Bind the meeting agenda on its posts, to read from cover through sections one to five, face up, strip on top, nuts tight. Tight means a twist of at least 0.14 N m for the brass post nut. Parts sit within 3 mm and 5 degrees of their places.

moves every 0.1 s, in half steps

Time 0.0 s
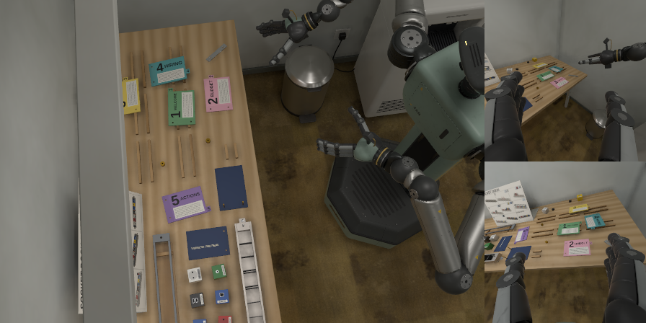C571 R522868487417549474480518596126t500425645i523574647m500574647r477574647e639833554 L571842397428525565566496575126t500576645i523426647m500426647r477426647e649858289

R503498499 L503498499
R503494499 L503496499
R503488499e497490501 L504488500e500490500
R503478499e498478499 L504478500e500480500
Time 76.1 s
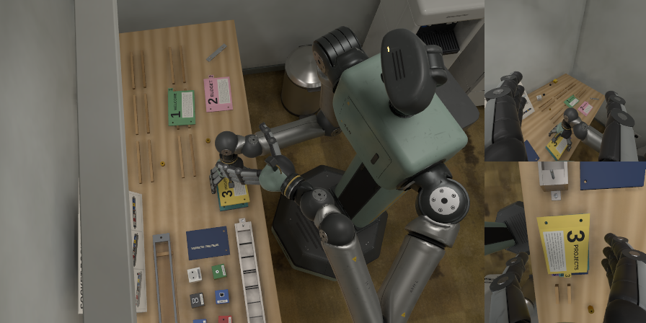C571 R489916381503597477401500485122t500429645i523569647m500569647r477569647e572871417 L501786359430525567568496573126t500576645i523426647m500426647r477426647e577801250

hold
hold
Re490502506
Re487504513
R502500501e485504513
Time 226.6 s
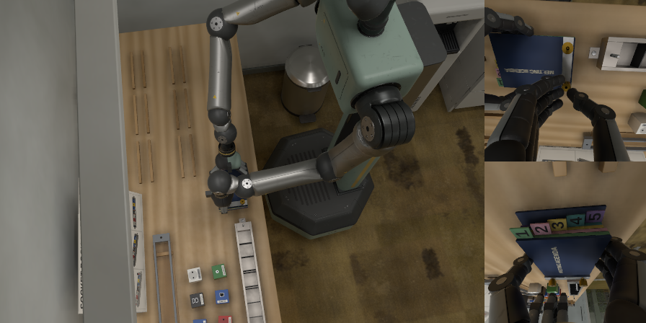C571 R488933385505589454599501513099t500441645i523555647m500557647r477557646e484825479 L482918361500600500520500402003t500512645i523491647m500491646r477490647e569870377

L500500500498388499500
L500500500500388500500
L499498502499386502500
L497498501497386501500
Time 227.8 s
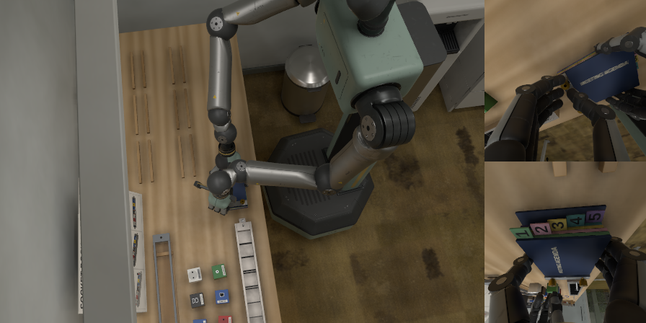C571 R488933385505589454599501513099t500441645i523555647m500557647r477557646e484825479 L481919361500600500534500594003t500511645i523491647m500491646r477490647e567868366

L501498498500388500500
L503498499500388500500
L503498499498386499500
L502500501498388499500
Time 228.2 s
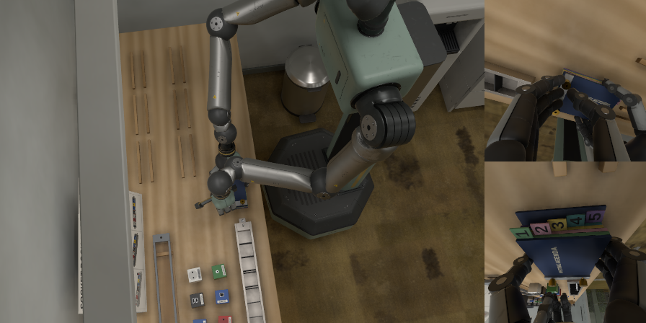C571 R488933385505589454599501513099t500441645i523555647m500557647r477557646e484825479 L481919361500600500451500587003t500511645i523491647m500491646r477490647e564867362

L503500499498388499500e484494492
L503498499500386500500e495498497
L504498502500388500500e496500500
L504498502500388500500e496500500
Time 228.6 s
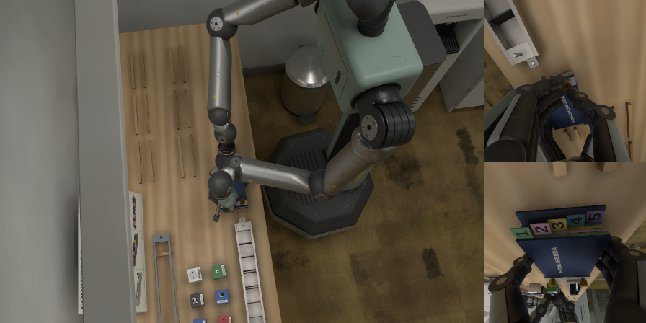C571 R488933385505589454599501513099t500441645i523555647m500557647r477557646e484825479 L482919361500600500402500519003t500511645i523491647m500491646r477490647e562866360

L502498501498392499500e499500502
L501498503498426499500
L501500503500470500500
hold
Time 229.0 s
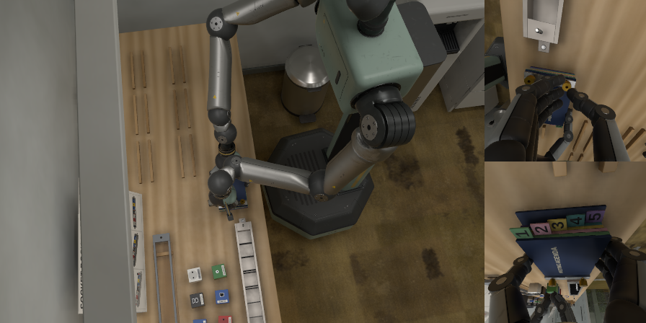C571 R488933385505589454599501513099t500441645i523555647m500557647r477557646e484825479 L482919361500600500403500476003t500511645i523491647m500491646r477490647e562866360

hold
L502510501
L502522501
L502526501
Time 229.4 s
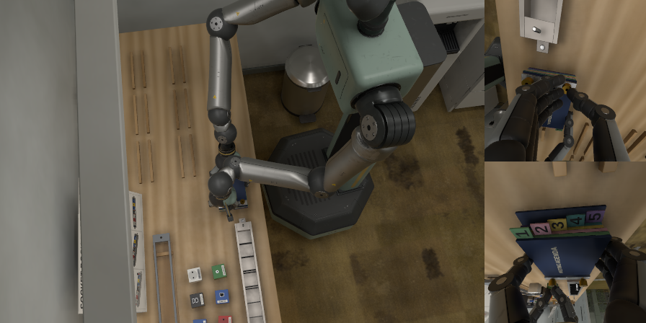C571 R488933385505589454599501513099t500441645i523555647m500557647r477557646e484825479 L482922361500600500403500476003t500511645i523491647m500491646r477490647e562867363

L502522501500508500500
L503514499500548500500
L504514500500590500500t500502501
L504516500500608500500
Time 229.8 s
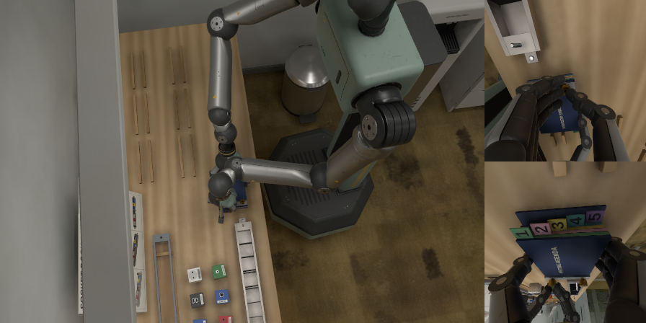C571 R488933385505589454599501513099t500441645i523555647m500557647r477557646e484825479 L481923361499600500402499521002t500510644i523491647m500490646r477490647e564868366

L504514500501616498500
L504514500499616497500t500503502
L504514502500614500500
L504514502501614498500
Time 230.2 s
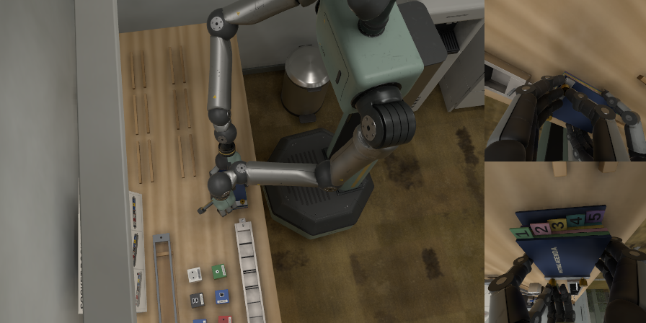C571 R488933385505589454599501513099t500441645i523555647m500557647r477557646e484825479 L481923361499600500453500588002t500510644i523491647m500490646r477490647e568869369

L504514502501614498500t500504502m500501501
L504514502501616498500
L504514502501616498500t500505503
L505514503501614498500
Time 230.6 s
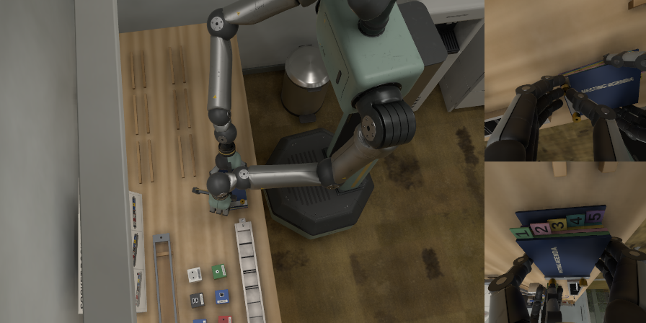C571 R488933385505589454599501513099t500441645i523555647m500557647r477557646e484825479 L480923361500600500536501593002t500510644i523491647m500490647r477490647e570870371

L505514503500616500500t500505503
L505514503502614501500
L505514503501612498500
L505514503501616498500t500506503
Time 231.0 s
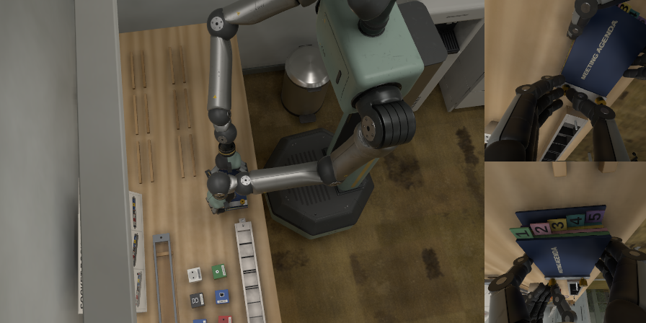C571 R488933385505589454599501513099t500441645i523555647m500557647r477557646e484825479 L480923361499600499594501533002t500510645i523491647m500491647r477490647e570870373

L507514504501616498500
L507512504501614498500
L508512502501614498500
L507512499503614499500t500507503
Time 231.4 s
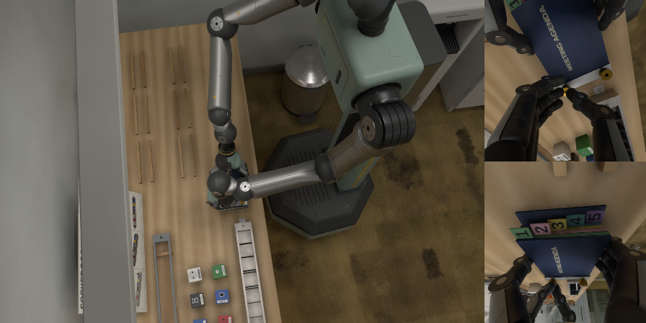C571 R488933385505589454599501513099t500441645i523555647m500557647r477557646e484825479 L481923362500600499587500450002t500510645i523491647m500491647r477490647e568869375

L507512499503616499500
L507512499500614500500
L505512498500616500500m500500499e476492499
L505512498503614499500e470490498
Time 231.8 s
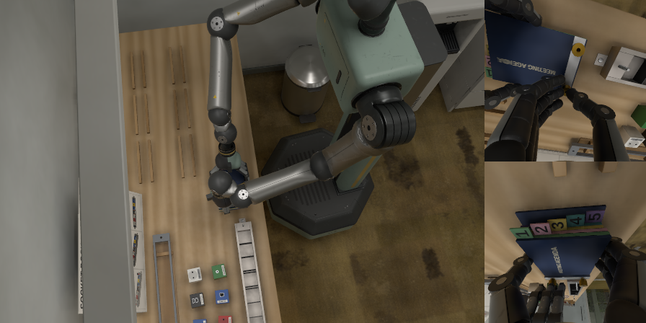C571 R488933385505589454599501513099t500441645i523555647m500557647r477557646e484825479 L481923361499600499518499402002t500511645i523491647m500491647r477490647e564868377

L504512497503616499500
L504512497503616499500e483494494
L504512497503616499500t500507503e491498491
L503514499501614498500t500508503e499500488
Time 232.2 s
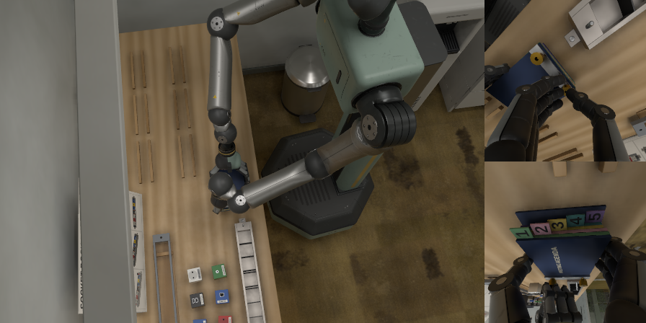C571 R488933385505589454599501513099t500441645i523555647m500557647r477557646e484825479 L482923361499600500438499422002t500510645i523491647m500491646r477490647e560867378

L503514499501614498500e500502487
L504514497501616498500e500500487
L503514499503606499500e500500487
L503514499501568498500t500509503m500500501
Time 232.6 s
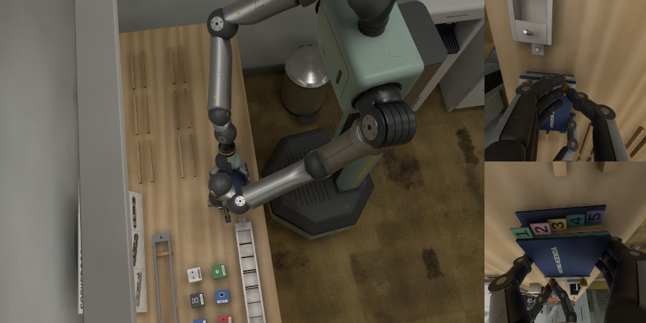C571 R488933385505589454599501513099t500441645i523555647m500557647r477557646e484825479 L481923360499600500401499490002t500510644i523491647m500490646r477490647e560867377

hold
L504512502501504498500m500500501
hold
Lt500509504m500499501
L504510502
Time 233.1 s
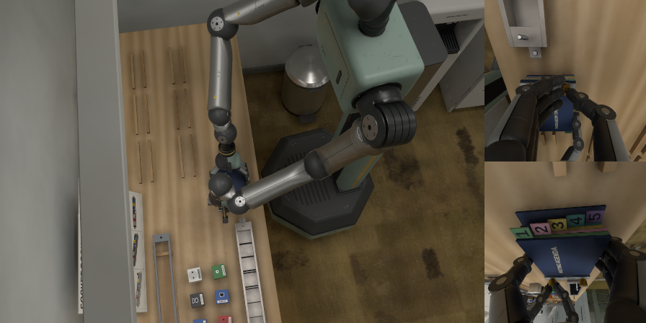C571 R488933385505589454599501513099t500441645i523555647m500557647r477557646e484825479 L481923360499600500400499494002t500511644i523491647m500491646r477490647e560866377

L502496501t500510504
L502482501501494498500e503500517
L502476501498454499500e513504515
R501506503 L505480503498410499500t500496499
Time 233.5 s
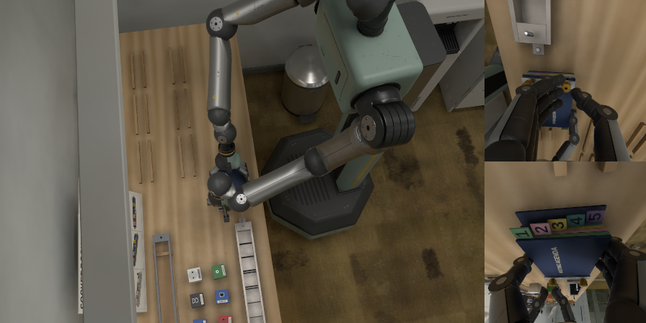C571 R488933385506589454599501513099t500441645i523555647m500557647r477557646e484825479 L481920360500600500402500479011t500519648i523491647m500490647r477490647e561867381

L504490502498390499500t500493498
L503496499498384499500t500493497m500500499
L502498501498386499500t500495498
L501498503499388502500
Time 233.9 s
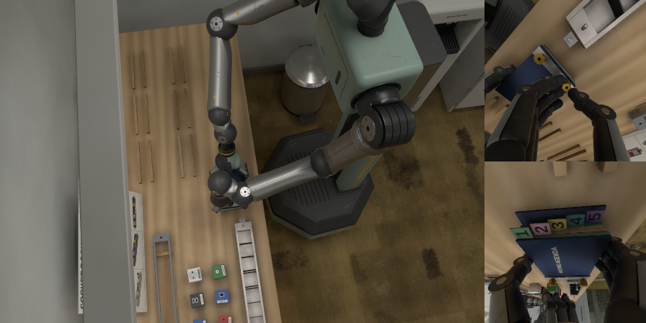C571 R488933385505589455599501513099t500441645i523555647m500557647r477557646e484825479 L482919361501600500451500413005t500513646i523491647m500490646r477490647e565868380

L501498503499386502500
L499498502500388500500
L500500500498388499500
L500500500498388499500
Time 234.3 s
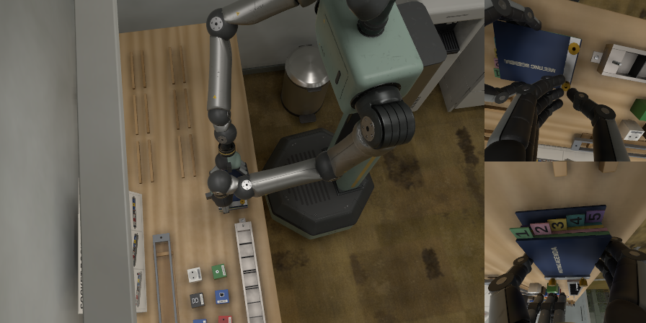C571 R488933385505589454599501513099t500441645i523555647m500557647r477557646e484825479 L481919361500600500534500406004t500512645i523491647m500490646r477490647e569870377

L499500502500388500500
L499500502500386500500
L500500500498386499500
L499498497497388501500
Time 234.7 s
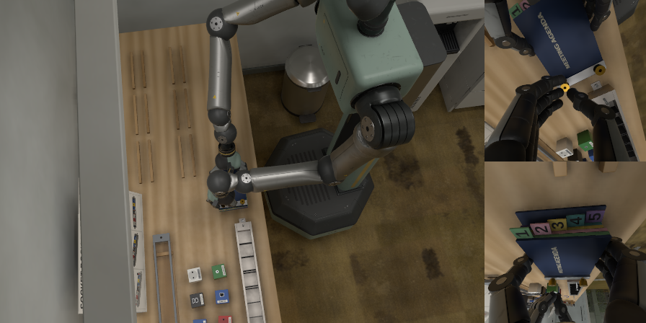C571 R488933385505589454599501513099t500441645i523555647m500557647r477557646e484825479 L481919361500600500594500466004t500512645i523491647m500490646r477490647e570870373

L498500499499390502500
L500500500500390500500
L501500498498388499500
L501500498498388499500
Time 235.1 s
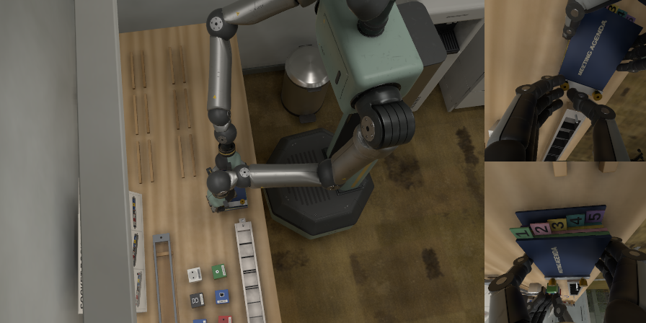C571 R488933385505589454599501513099t500441645i523555647m500557647r477557646e484825479 L481919361500600500588500548004t500512645i523491647m500490646r477490647e570870370

L501500498500388500500
L501498498499386502500
L503500499498388499500
L503500499498390499500
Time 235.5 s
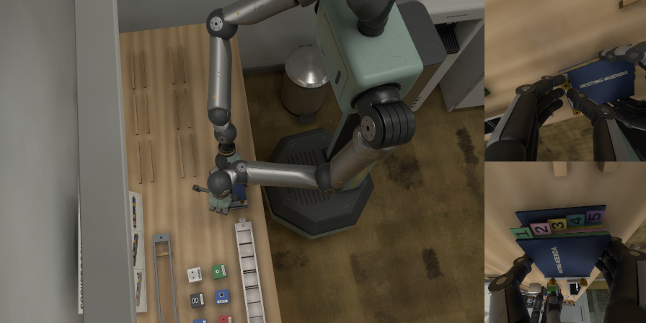C571 R488933385505589454599501513099t500441645i523555647m500557647r477557646e484825479 L481919361500600500520500598004t500512645i523491647m500490646r477490647e568869366

L503498499498388499500
L503498499500388500500
L503500499500388500500
L502498501498388499500
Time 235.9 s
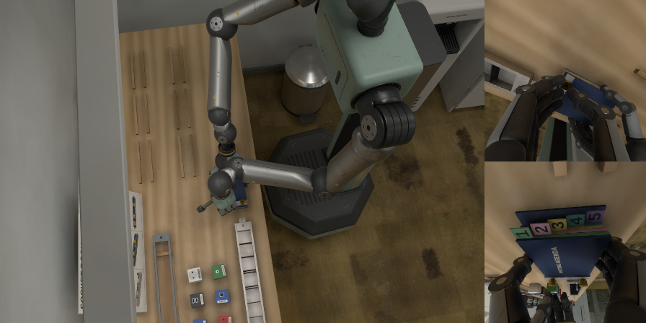C571 R488933385505589455599501513099t500441645i523555647m500557647r477557646e484825479 L481919361500600500438500579004t500512645i523491647m500490646r477490647e564867362

L503498499498388499500e483492489
L503498499500390500500e494498499
L504500502500386500500e496500503
L503500504500396500500e496498500
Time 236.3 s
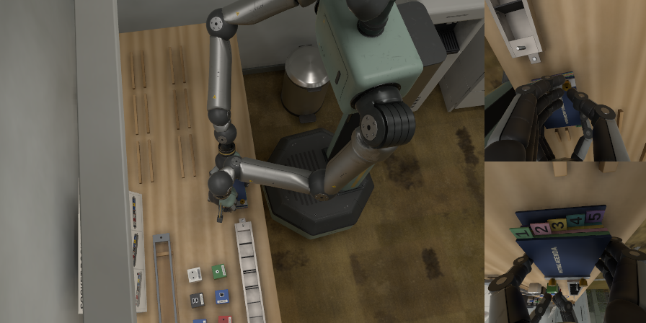C571 R488933385505589454599501513099t500441645i523555647m500557647r477557646e484825479 L482919361500600500400500505004t500512645i523491647m500490646r477490647e562866360

L502498501500436500500
L502498501500478500500
hold
Rt500531499m500479501
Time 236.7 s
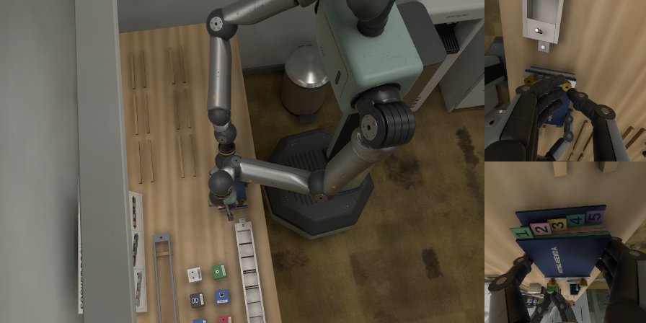C571 R488933385505589455599501513099t500441645i523555647m500557647r477557646e484825479 L482919361500600500403500476004t500512645i523491647m500490646r477490647e562866360

L500500500
L500512500498500499500
L502522501
L501524503
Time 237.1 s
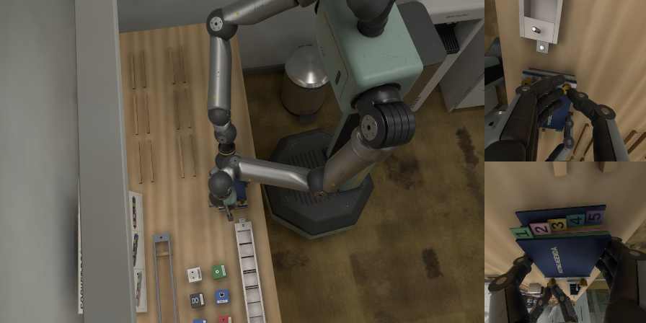C571 R488933385505589455599501513099t500441645i523555647m500557647r477557646e484825479 L482923361500600499403500476004t500512645i523491647m500490646r477490647e562866362

L502520501500508500500
L504514502500548500500
L504516500501590498500t500502501
L504516500501610498500
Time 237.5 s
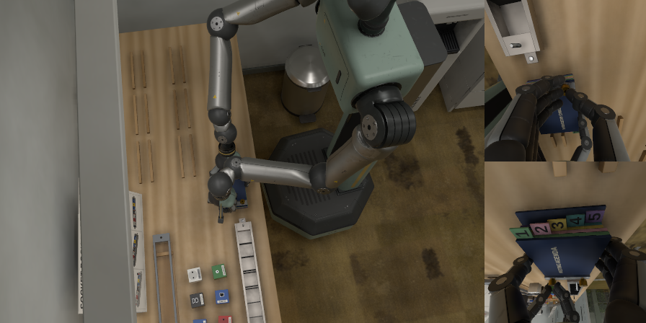C571 R488933385505589454599501513099t500441645i523555647m500557647r477557646e484825479 L481923361499600500402500520002t500510644i523491647m500490646r477490647e563867366

L504516500501614498500m500501501
L504514500501616498500t500503502
L504514500501614498500
L504516502501616498500t500504502
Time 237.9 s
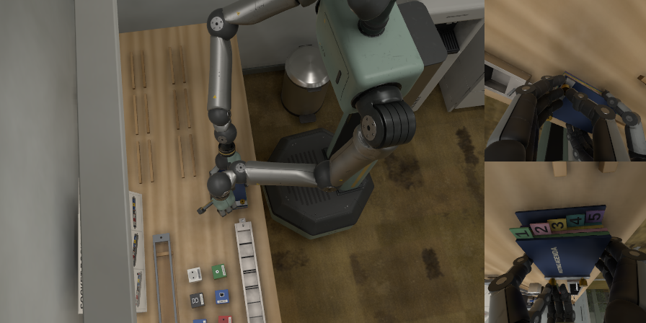C571 R488933385505589454599501513099t500441645i523555647m500557647r477557646e484825479 L481923361500600500452500588002t500510644i523491647m500490646r477490647e567869368

L504516502501612498500m500501501
L504516502501614498500
L504516502503614499500t500504502
L505514503503612499500
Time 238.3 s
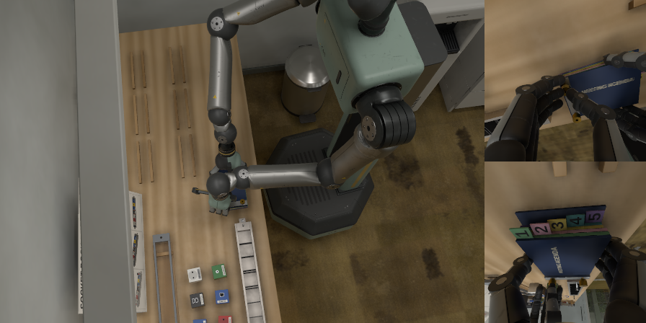C571 R488933385505589454599501513099t500441645i523555647m500557647r477557646e484825479 L480923361500600500535500594002t500510644i523491647m500491646r477490647e569870371

L504514504501612498500t500504502m500500501
L506514505501616498500
L507514504501614498500
L508512502503614499500t500505503
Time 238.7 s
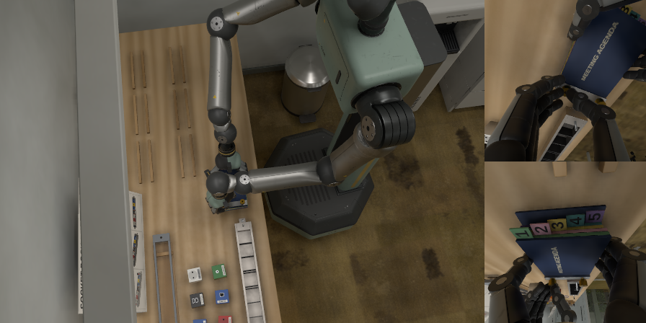C571 R488933385505589454599501513099t500441645i523555647m500557647r477557646e484825479 L480923361500600499594500535002t500510644i523491647m500490647r477490647e570870373

L508512502503614499500
L509512500500616500500t500505503
L507512499500612500500t500506503
L508512497503614499500
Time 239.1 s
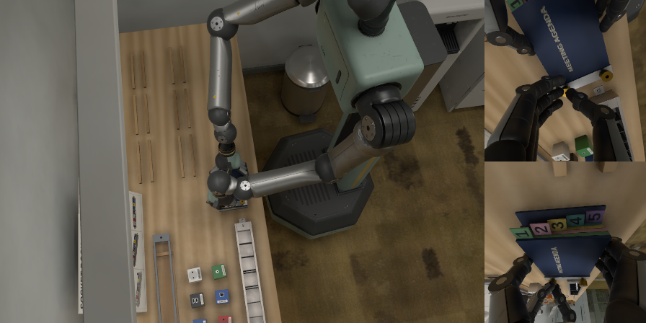C571 R488933385505589454599501513099t500441645i523555647m500557647r477557646e484825479 L481923362500600499588500452002t500510645i523491647m500490647r477490647e569870375

L506512496503614499500
L504512496500616500500t500507503
L504512497500614500500m500500499e475492496
L502512496503614499500
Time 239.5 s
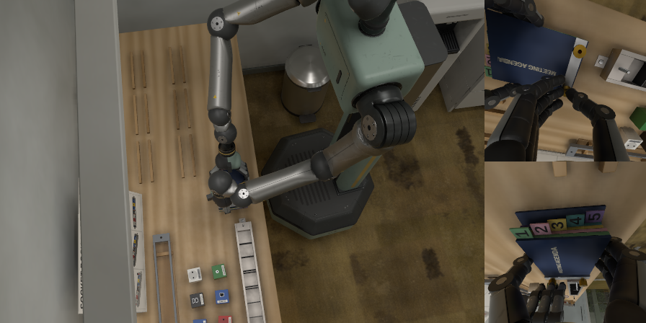C571 R488933385505589454599501513099t500441645i523555647m500557647r477557646e484825479 L482923362500600499520499402002t500510645i523491647m500491647r477490647e565868377

L502512496503614499500t500507503
L502512496503614499500
L501512498503614499500t500508503e490496488
L501512498503614499500e502500487
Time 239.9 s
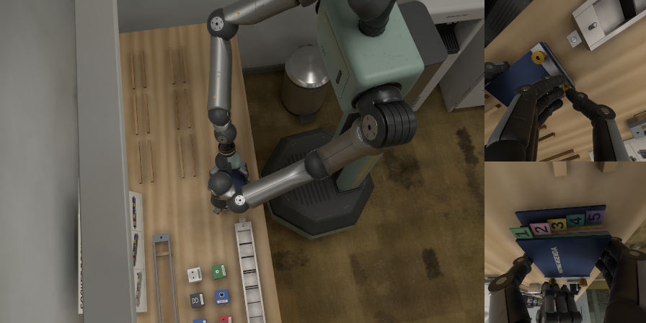C571 R488933385505589455599501513099t500441645i523555647m500557647r477557646e484825479 L482923360500600499440499420002t500510644i523491647m500490646r477490647e560867377

L503514499503616499500e500502487
L502514501503616499500t500509504e500502487
L502514501503604499500e502502487
L502514501501566498500t500510504e504502488
